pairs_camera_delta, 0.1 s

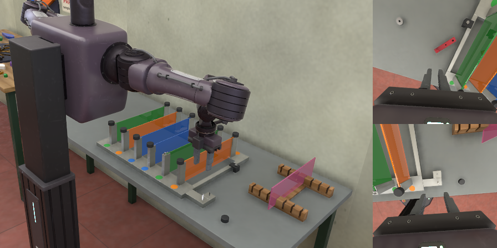R 56 137 1392, -6 90 44, 72 34 -61, 45. L -365 -130 1846, -6 90 44, 87 26 -41, 16. Base. Camera 891, 6 -90 -44

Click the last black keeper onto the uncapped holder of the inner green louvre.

R: position x=+31 y=+41 z=-18 rotation rx=-0.2 ry=+0.0 rz=-0.2 | L: position x=+0 y=+0 z=+0 | base forward=+0 left=+0 turn_left=+0.0
